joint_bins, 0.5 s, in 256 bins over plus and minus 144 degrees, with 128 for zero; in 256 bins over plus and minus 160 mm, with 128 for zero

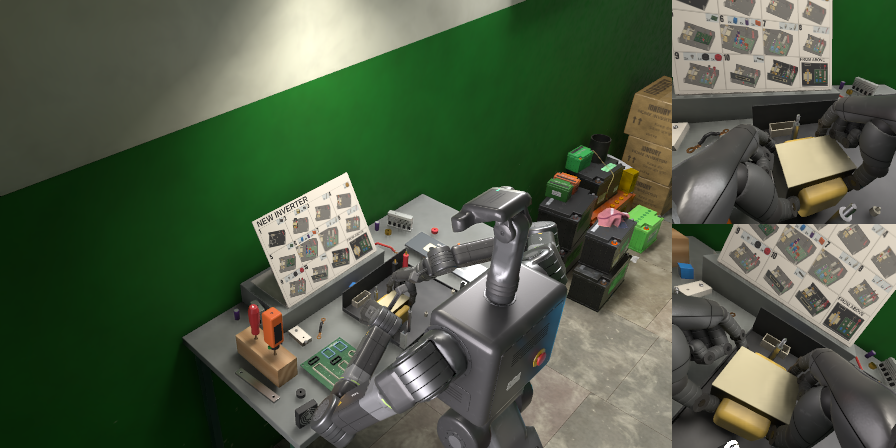R joints 50 60 -72 123 32 -62 71, 418 -194 72, 1 14 -99, 100 4 1, 38, tips 12 11 124, 14 83 125, 7 46 64, -10 43 56, -22 42 51. L joints 33 16 -66 108 6 -61 95, 408 -119 67, 5 -67 -74, -100 -7 -1, 35, tips 11 -16 124, 12 -88 125, 6 -45 63, -10 -43 56, -22 -42 51. Torso joints 363. Base. Camera -497 940 1375, 59 -56 -57, -69 -72 -1

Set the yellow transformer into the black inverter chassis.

128 128 128 128 128 128 128 145 130 117 128 128 138 128 128 127 131 128 126 131 128 128 130 128 129 128 129 128 128 128 141 130 141 128 129 119 129 128 130 134 128 130 131 128 130 130 128 128 128 128
